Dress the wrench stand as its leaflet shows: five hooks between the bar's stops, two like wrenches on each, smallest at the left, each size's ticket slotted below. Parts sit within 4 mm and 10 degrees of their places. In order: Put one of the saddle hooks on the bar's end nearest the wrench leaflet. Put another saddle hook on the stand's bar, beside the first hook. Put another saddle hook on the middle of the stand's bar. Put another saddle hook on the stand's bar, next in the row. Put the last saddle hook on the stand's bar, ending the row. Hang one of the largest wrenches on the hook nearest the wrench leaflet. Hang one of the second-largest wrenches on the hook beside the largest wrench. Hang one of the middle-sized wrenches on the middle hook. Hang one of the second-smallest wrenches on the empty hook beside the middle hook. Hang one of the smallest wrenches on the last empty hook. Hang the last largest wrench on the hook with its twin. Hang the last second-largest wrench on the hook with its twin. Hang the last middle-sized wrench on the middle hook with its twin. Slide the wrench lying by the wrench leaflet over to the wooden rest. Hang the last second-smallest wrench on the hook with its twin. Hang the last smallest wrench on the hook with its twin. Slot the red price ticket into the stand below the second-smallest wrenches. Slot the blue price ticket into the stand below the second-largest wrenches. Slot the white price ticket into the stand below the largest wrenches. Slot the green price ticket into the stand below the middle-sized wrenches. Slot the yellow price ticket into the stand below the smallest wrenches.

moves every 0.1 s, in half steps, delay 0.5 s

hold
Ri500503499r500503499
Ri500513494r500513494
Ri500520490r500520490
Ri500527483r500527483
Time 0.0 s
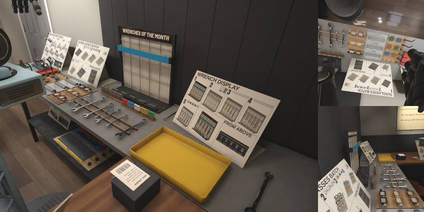C529 R319521551500600500415500553152t500408676i530590678m500590678r470590678e357419447

Ri500521485r500521485
Ri500514489r500514489
Ri500507494r500507494
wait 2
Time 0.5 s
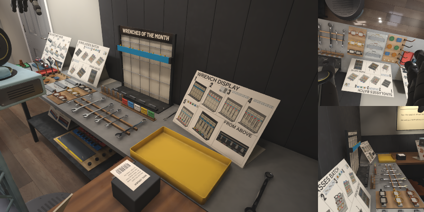C529 R319521551500600500415500553152t500407676i530610668m500590678r470610668e357419447

R508508499502500498500t500504500m500497500
R520520496506502497500t500507500m500493500
R528528495507502495500t500510500m500490500
R532530494509502495500t500510499m500490499
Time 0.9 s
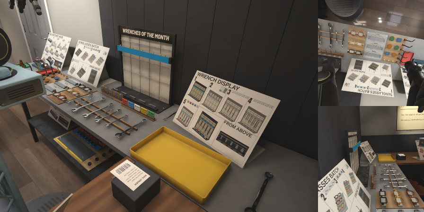C529 R319521551500600500415500553152t500407676i530624657m500590678r470624657e357419447

R530532496509500495500t500509499m500490499
R530532496509502495500t500508500m500490500
R532532494509502495500t500507500m500490500
R532532494509502495500t500506500m500489500
R530532494509502495500t500507500m500489500
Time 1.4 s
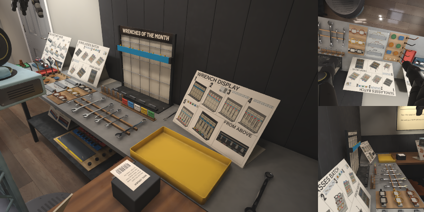C529 R323526551502600504416500554141t500416676i530625657m500581679r470625657e357419444

R530532496509502493500t500507500m500489500
R530532494509500493500t500508499m500489500
R532530494509500495500t500509499m500489500
R532530494509502495500t500509500m500489498
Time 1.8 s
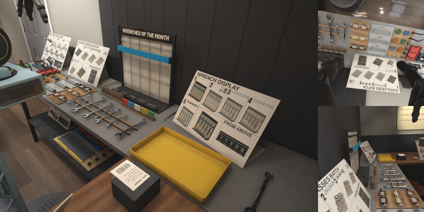C529 R330533550506599510417499555118t500426676i530625657m500568678r470625657e357418441

R532532496509502495500t500509500m500489492
R530534496507502493500t500509500m500489487
R530532494507502493500t500509500m500490485
R530532494509502495500t500509499m500490490
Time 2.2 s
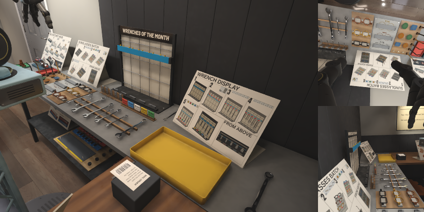C529 R336540549511598516417500556097t500434676i530625657m500554678r470625657e357417439

R532532494509502495500t500510494m500490495
R532532494509500495500t500511489m500491499
R530532496509500495500t500511485
R530532494509502495500t500510487
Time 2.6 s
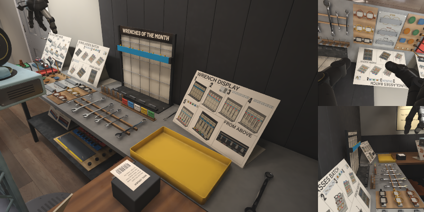C529 R343546548515597521418500557071t500444676i530625657m500539667r470625657e357417439

R532532494509502493500t500510492
R532532494509502493500t500508497
R532532494509502493500t500506500
R532532496509502495500t500494504m500499499
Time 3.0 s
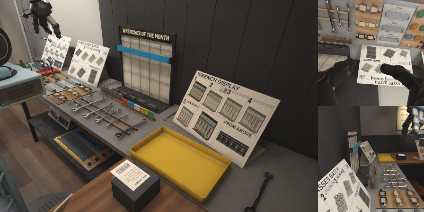C529 R350553547519594528418499558046t500458668i530625657m500527660r470625657e357417439

R530532496509502495500t500503501m500500499
R530532496509502495500m500500499
R530532494509502493500m500500501
R532532494507502493500m500500501
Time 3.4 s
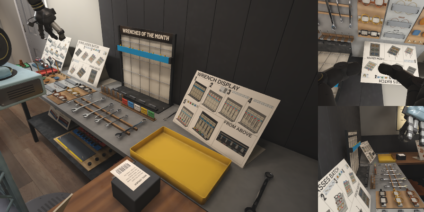C529 R356560546523591533419499559032t500469657i530625657m500525660r470625657e357418441

R532532496509500495500
R532532494509500495500
R530532494509502493500
R530532494509502493500
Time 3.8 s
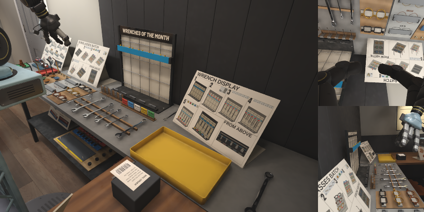C529 R363567546527588539420498560030t500471659i530625657m500525659r470625657e355419445

R530534496509502495500
R532534494509502495500
R532532496509502493500
R530532496509502493500
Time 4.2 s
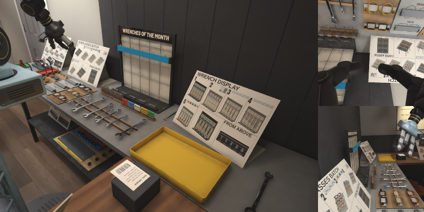C529 R369574545531585544421498561029t500472658i530625657m500525660r470625657e353421450

R530532496509502495500
R532532496509502495500
R532534494509500495500
R530532496509500495500
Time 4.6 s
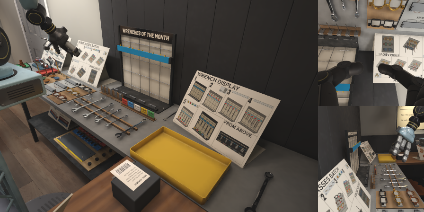C529 R376581544535580548422497562029t500472658i530625657m500525660r470625657e354424458

R530532496509502495500
R532536494507502493500
R532540496507502493500
R532542500509502495500
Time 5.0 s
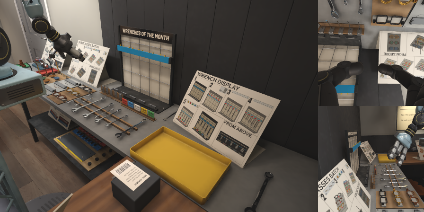C529 R382588543539576552422496563029t500473658i530625657m500525660r470625657e358428467

R531546502509500495500e520548564
R529550505507500495500
R525550507506500497500
R525550509504502498500
